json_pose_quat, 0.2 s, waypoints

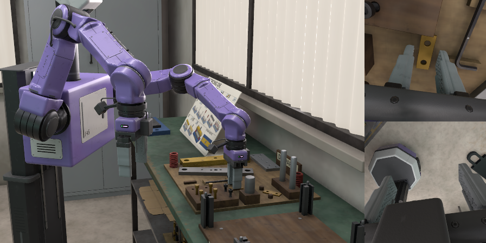R 416 -385 1022, 0 0 -100, 0 -100 0, 94. L 591 78 813, 0 0 -100, -51 86 0, 34. Base. Camera 816 -1388 1404, -26 93 -25, 96 27 0
{"right": {"position": [0.416, -0.385, 1.022], "rotation": [0.000, -1.000, 0.000, 0.000], "gripper": 0.094}, "left": {"position": [0.591, 0.078, 0.813], "rotation": [0.001, -0.263, 0.965, 0.000], "gripper": 0.034}, "base": [0.000, 0.000, 0.000]}

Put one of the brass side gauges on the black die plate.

{"left": {"position": [0.590, 0.078, 0.807]}, "base": [0.000, 0.000, -0.001]}
